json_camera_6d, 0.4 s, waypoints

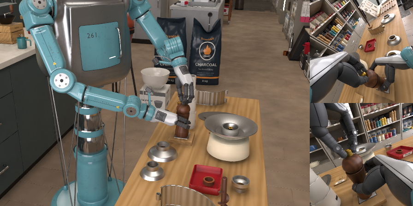R 113 76 1473, 64 25 72, 67 28 -69, 38, tips 16 21 124, 21 72 125, 4 74 125. L 114 -11 1438, -1 92 39, -50 -34 79, 10, tips 15 -35 124, 24 -60 125, 6 -59 125. Base. Camera 1490, 2 -92 -38
{"right": {"position": [0.113, 0.076, 1.473], "rotation": [0.373, -0.928, -0.013, 0.668, 0.278, -0.690], "gripper": 0.038, "thumb": [0.016, 0.021, 0.124], "index": [0.021, 0.072, 0.125], "middle": [0.004, 0.074, 0.125]}, "left": {"position": [0.114, -0.011, 1.438], "rotation": [-0.863, 0.191, -0.467, -0.505, -0.337, 0.795], "gripper": 0.010, "thumb": [0.015, -0.035, 0.124], "index": [0.024, -0.060, 0.125], "middle": [0.006, -0.059, 0.125]}, "base": [0.000, 0.000, 0.000]}

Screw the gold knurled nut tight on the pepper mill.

{"right": {"position": [0.113, 0.076, 1.473], "rotation": [0.373, -0.928, -0.013, 0.668, 0.278, -0.690], "gripper": 0.023, "thumb": [0.017, 0.040, 0.119], "index": [0.021, 0.061, 0.123], "middle": [0.005, 0.065, 0.123]}, "left": {"position": [0.115, -0.011, 1.437], "rotation": [-0.960, -0.121, 0.251, 0.278, -0.365, 0.888], "gripper": 0.000, "thumb": [0.017, -0.052, 0.118], "index": [0.023, -0.051, 0.122], "middle": [0.005, -0.051, 0.121]}, "base": [0.000, 0.000, 0.000]}
